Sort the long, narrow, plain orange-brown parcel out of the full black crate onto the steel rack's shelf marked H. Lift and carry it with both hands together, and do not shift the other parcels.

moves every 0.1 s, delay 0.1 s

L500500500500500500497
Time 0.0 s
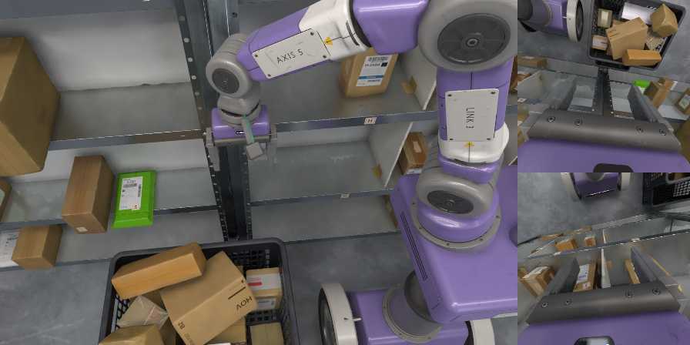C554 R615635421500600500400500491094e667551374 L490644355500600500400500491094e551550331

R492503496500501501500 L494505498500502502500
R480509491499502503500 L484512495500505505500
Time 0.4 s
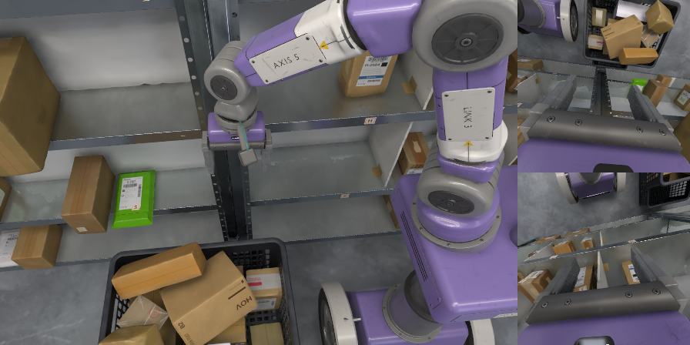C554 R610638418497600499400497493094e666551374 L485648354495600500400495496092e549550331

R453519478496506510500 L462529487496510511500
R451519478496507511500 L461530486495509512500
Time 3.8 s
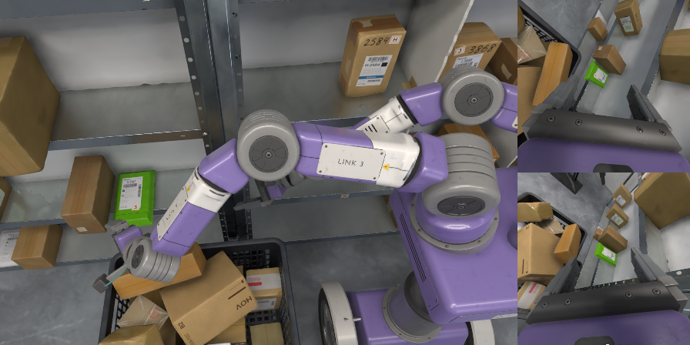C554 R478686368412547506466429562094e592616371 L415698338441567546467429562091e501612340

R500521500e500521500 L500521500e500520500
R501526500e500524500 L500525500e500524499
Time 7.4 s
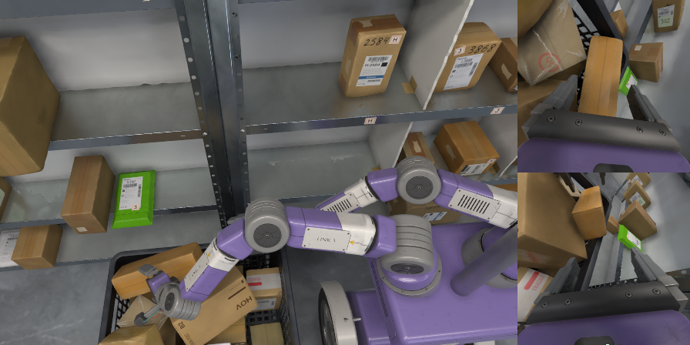C554 R478753368412547506466429562094e592683371 L415766338441567546468429562091e501680340

R495514491 L482522512
R493513494500499502500 L482521513
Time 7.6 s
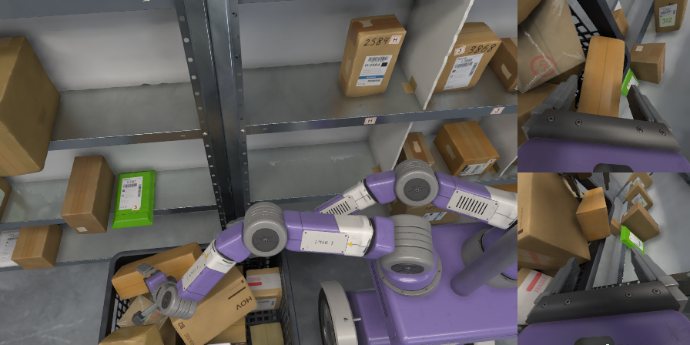C554 R477756366412547504466430562094e591686371 L411770340441566547467428561091e500684340

R493510495500499501500 L485517511
R494507499 L489513509
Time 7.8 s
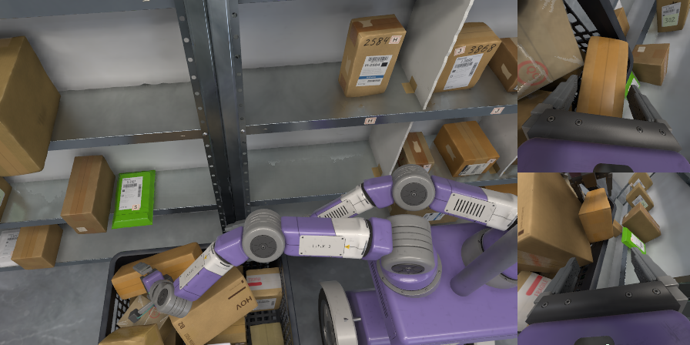C554 R476759365411546504466429562094e591690370 L408774343441566547467428561091e499691339

R495502499 L494507504
hold
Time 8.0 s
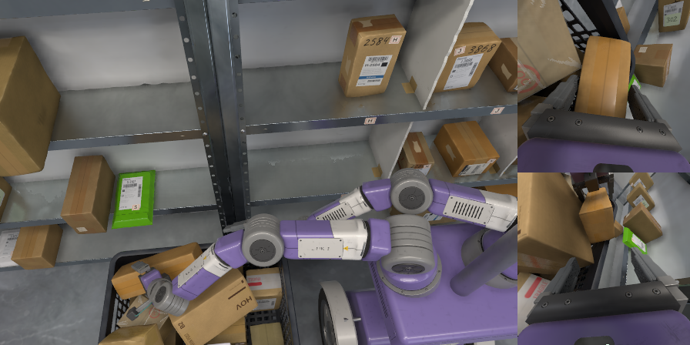C554 R474760364411546503466429562094e590693369 L406776345441566547468428561091e499696339

hold
hold
L500500501500500500494
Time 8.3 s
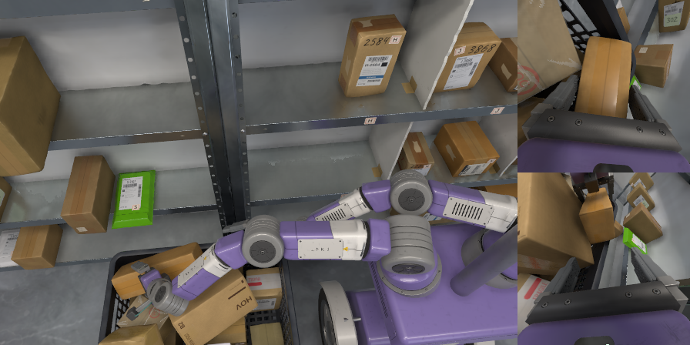C554 R474760364411546503466429562094e590693368 L405777345441566547468428561091e499697338

hold
L500500500
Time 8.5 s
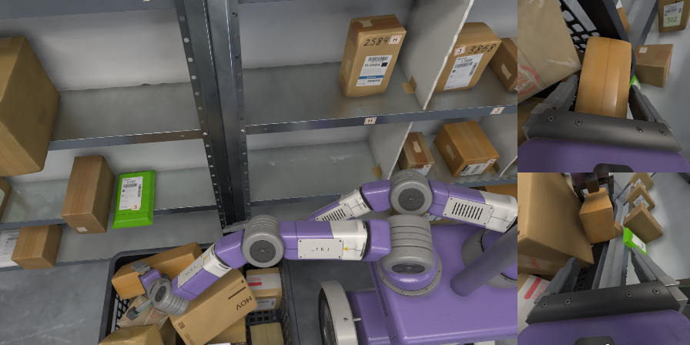C554 R474760364411546503466429562094e590693368 L405777345441566547468428561091e499697339

hold
L500500500500500500494
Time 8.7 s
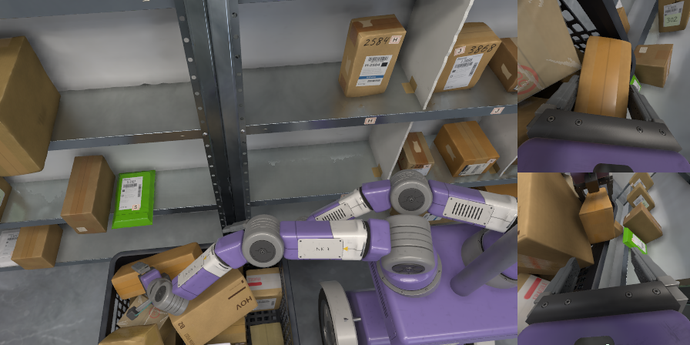C554 R474760364411546503466429562094e590693368 L405777345441566546468428561085e499697339

L500500500
L499499501500500500494
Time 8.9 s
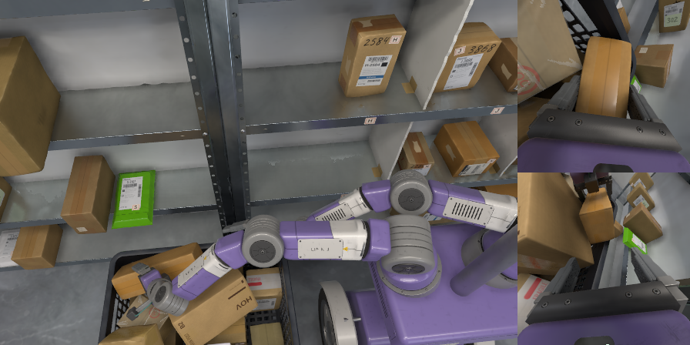C554 R474760364411546503466429562094e590693368 L405777345441566546467428561082e499697339

hold
L500499501500500500494
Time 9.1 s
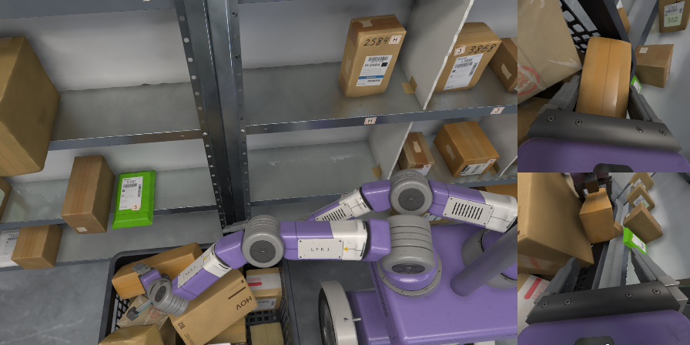C554 R474760364411546503466429562094e590693368 L405777345441566546467428562081e499697339

R500501500 L504498502500500501500
L510496503499500502500
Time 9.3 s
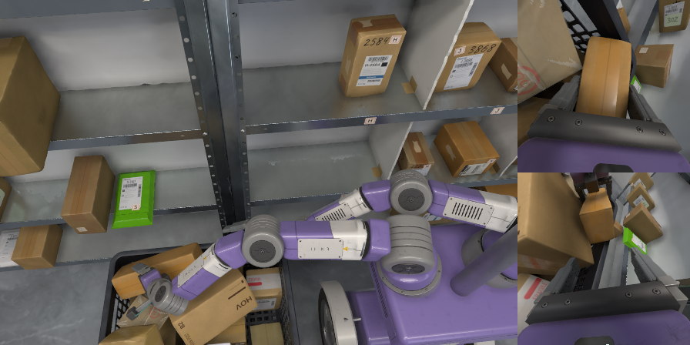C554 R474760364411546503466429562094e590693368 L405777345441566546467428562081e499697339

L515496505
L517496506498501501500
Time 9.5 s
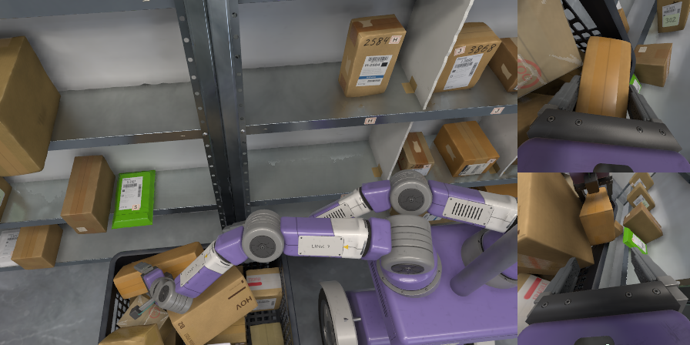C554 R474760364411546503466429562094e590693368 L408776345440566545468428562081e499694340

L518496506498501501500
L518495506498500501500
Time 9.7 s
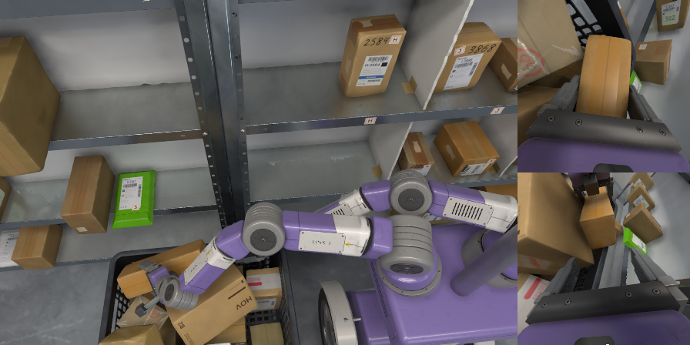C554 R474760364411546503466429562094e590693368 L411775346439566544469429563081e500689342

L518494506498500501500
L518494505498500501500
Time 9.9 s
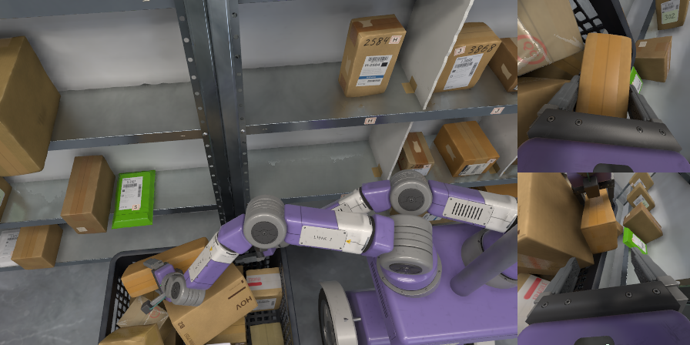C554 R474760364411546503466429562094e590693368 L415774347438566543470430564081e500685345

L517494505499499501500
L517494504
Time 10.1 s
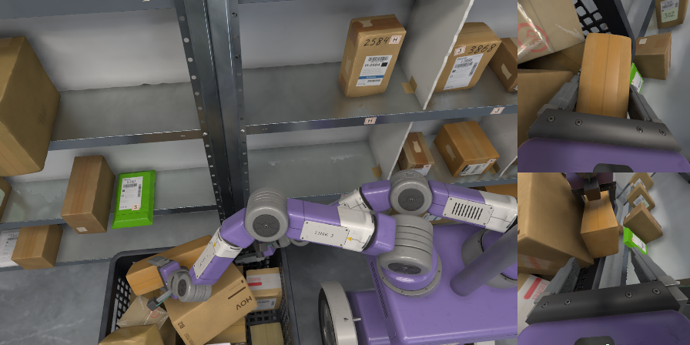C554 R474760364411546503466429562094e590693368 L419773348438566542470430565081e501681347

L517494505500499501500
L516495504500498501500
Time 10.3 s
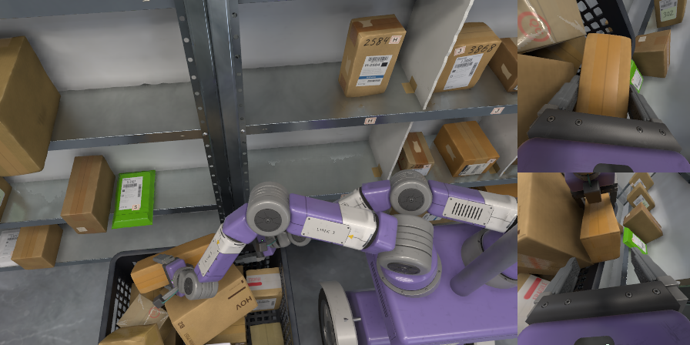C554 R474760364411546503466429562094e590693368 L422772349437566541470430565081e502677349

L515495505
L514496504501499501500
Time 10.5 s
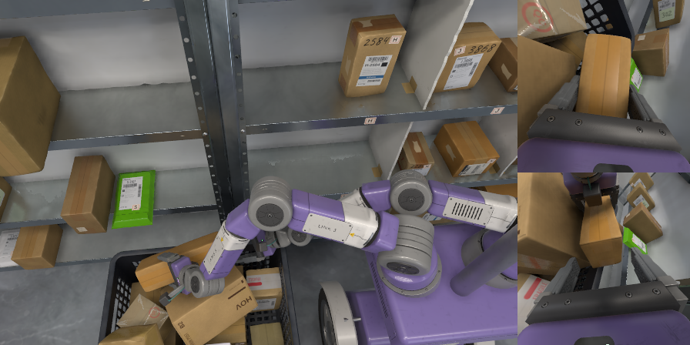C554 R474760364411546503466429562094e590693368 L426771350436565540470430565081e503674350

L513496504501499501500
L513497504501498501500
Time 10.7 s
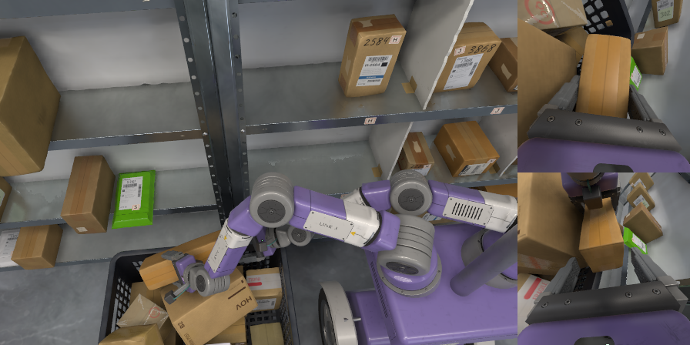C554 R474760364411546503466429562094e590693368 L429770351435564540470430564081e504672351

L512497504
L511498504501499501500
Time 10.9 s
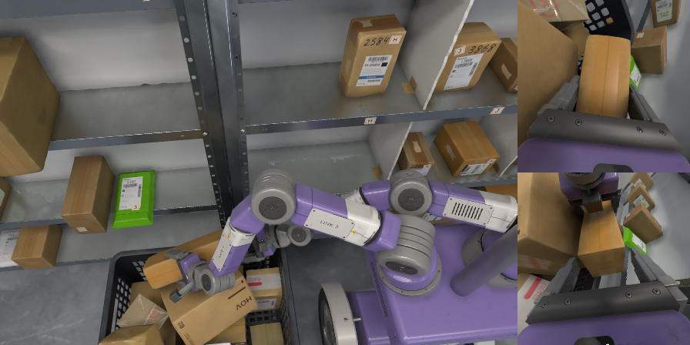C554 R474760364411546503466429562094e590693368 L431769352434564540470429564081e505670352

L507498502
hold
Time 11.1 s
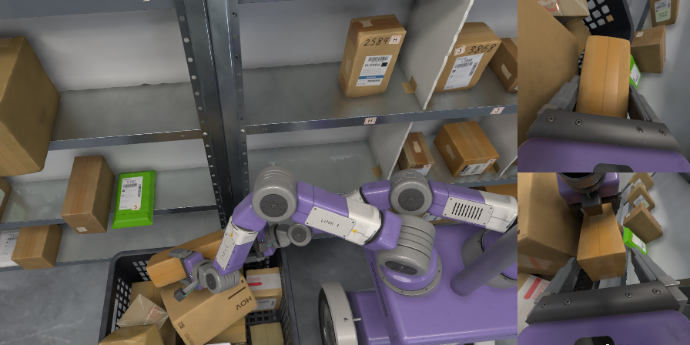C554 R474760364411546503466429562094e590693368 L434769353433563539470429563081e506669353

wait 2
R500500500500500500494
L500500500
hold
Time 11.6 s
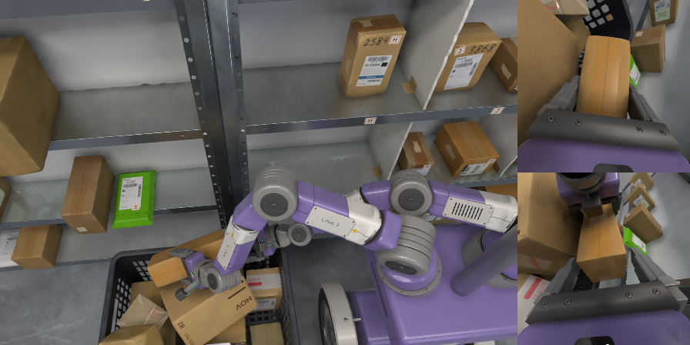C554 R474760364411546503466429562094e590693368 L434769353433563539470429563081e506669353

hold
hold
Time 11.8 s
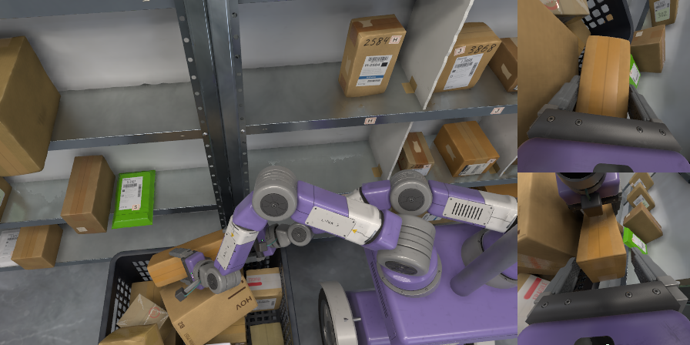C554 R474760364411546503466429562088e590693368 L434769353433563540470429563081e506669353

R500500500500500500494
hold
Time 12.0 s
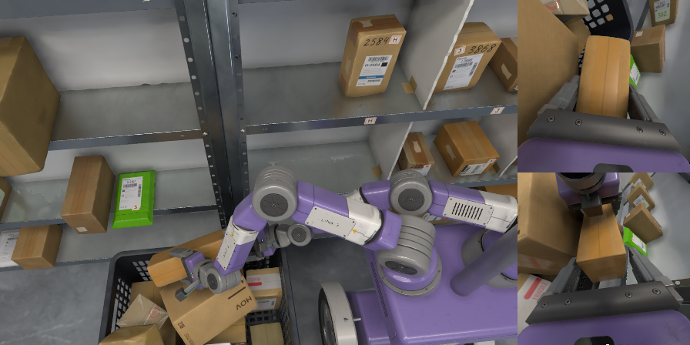C554 R474760364411546503466429562082e590693368 L434769353433563540470428563081e506669353

R500500500500500500494
hold
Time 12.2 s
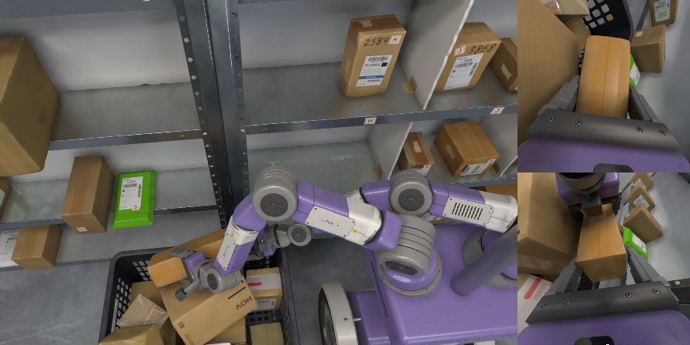C554 R474760364411546503466430562078e590693368 L434769353433563540470429563081e506669353

R500499501500500501494
hold
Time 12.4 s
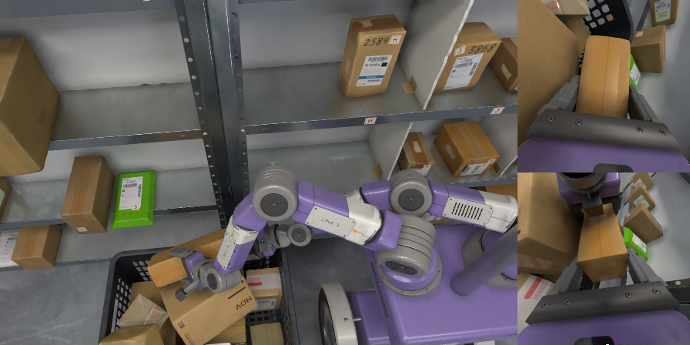C554 R474760364411546503466429562077e590694368 L434769353433563539470429563081e506669353

hold
hold
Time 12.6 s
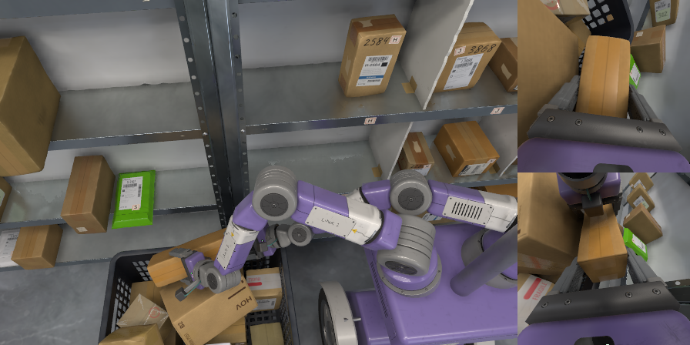C554 R474760364411546503466429562077e590694369 L434769353433563539470429563081e506669353

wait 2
R500499501
R500496501e500495500 L500496500e500496500
R500489501e500488500 L500489500e500489500
R500480500e500481500 L500480500e500481499
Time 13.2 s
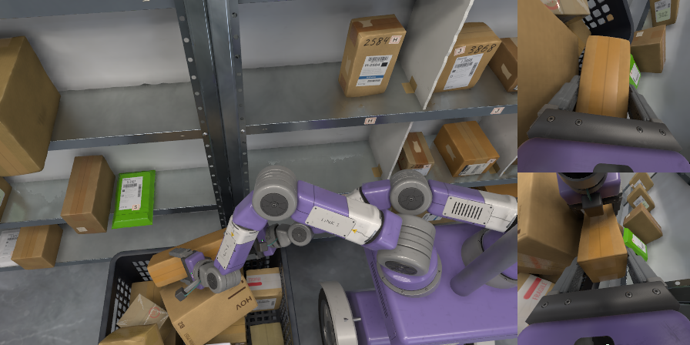C554 R474760364411546503466429562077e590693369 L434769353433563539469429563081e506668353

R500474500e500475500 L500474499e501475499
R500472500e500472500 L500472500e501473499
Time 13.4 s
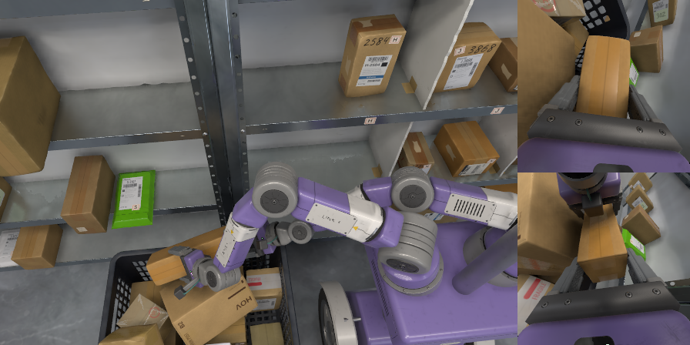C554 R474755364411546503466429562077e590689369 L434764353433563539470429563081e506664353

R500474500e500475501 L500475500e501475499
R501479500e500479501 L500479500e500479500
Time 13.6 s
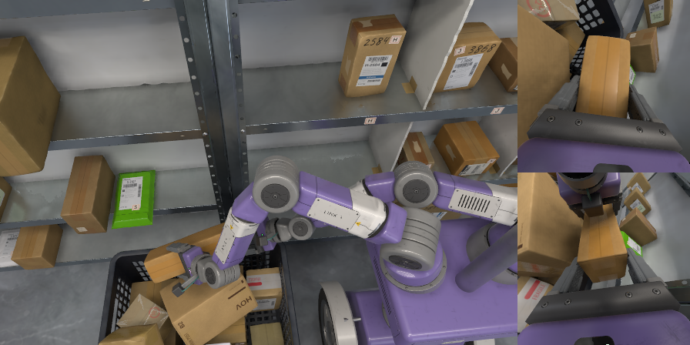C554 R474749364411546503466429562077e590683368 L434758353433563539469429563081e506658353

R500480500e500480501 L500480499e500480500
R500479500e500480501 L500479500e500480500
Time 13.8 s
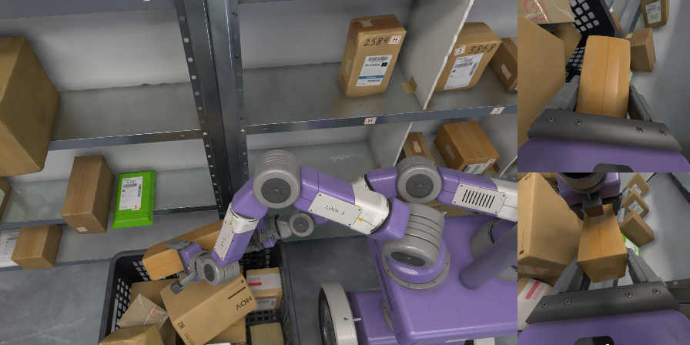C554 R474745364411546503466429562077e590678368 L434754353434564539469429563081e506654353

R500480500e500480500 L500480500e500480500
R500484500e500484500 L500485500e498484500
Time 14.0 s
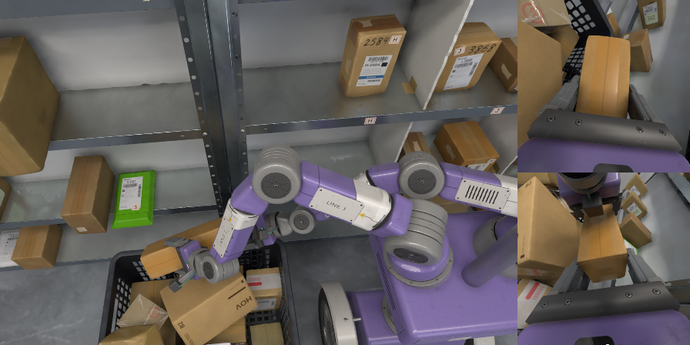C554 R474740364411546503466429562077e590674369 L434749353433563539469429563081e506649353

R500492500 L500492500e498492501
hold
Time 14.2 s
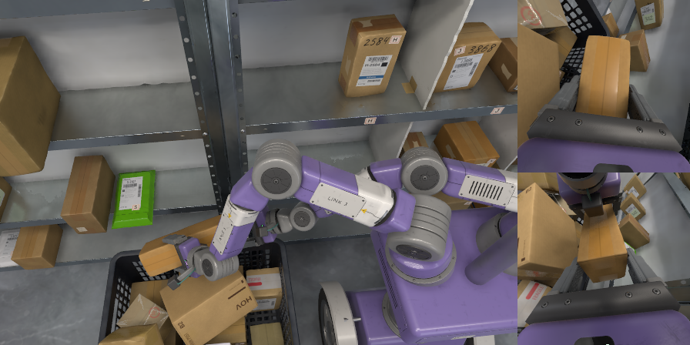C554 R474737364411546503466429562077e590671368 L434746353434564539469429563081e506646353

hold
hold
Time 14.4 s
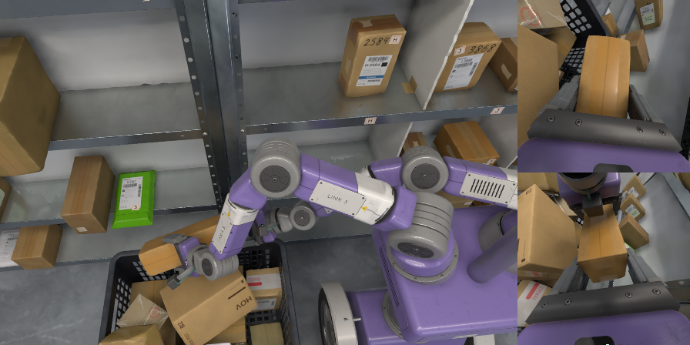C554 R474736364411546503466429562077e590670369 L434746353434563539470429563081e506645353

hold
R507498509495500501500 L506494506495499501500
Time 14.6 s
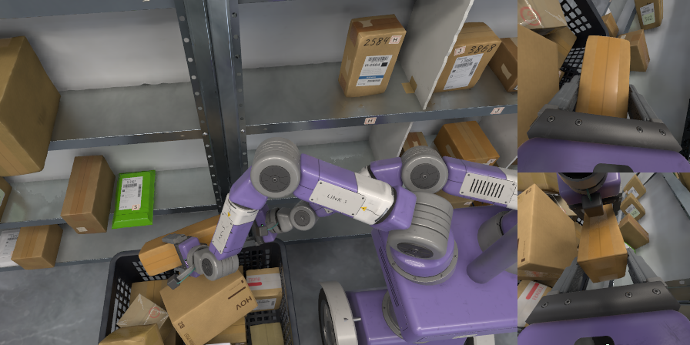C554 R474736364411546503466429562077e590670369 L434746353434563539470429563081e506645354

R514495519490499502500 L513488514490499502500
R521490528486499502500 L521479523486499502500
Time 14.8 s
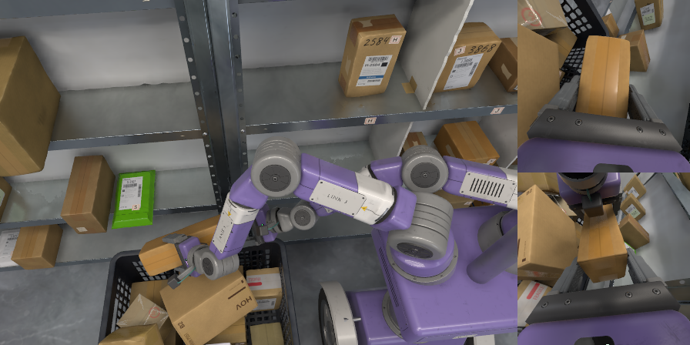C554 R475736365411545502466431563077e591670371 L435745353433564537470430565081e507644355

R525485531483500501504 L526475525484500501500
R529481531482501500500 L529472528484501500500
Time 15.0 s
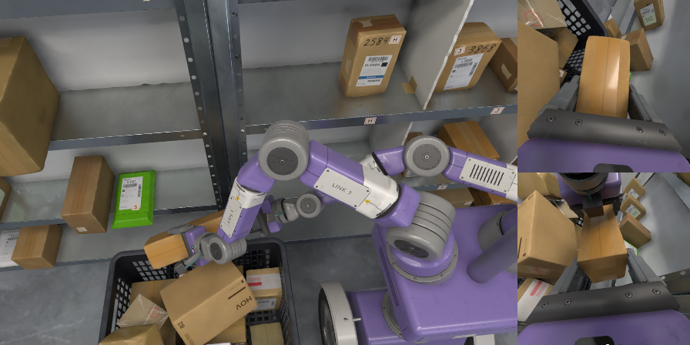C554 R479734371410544497467436570077e596671382 L439741358431567530470437572081e512638361

R531477531482502500500 L530470531485503499500
R532474529484504499500 L531468531486504498500
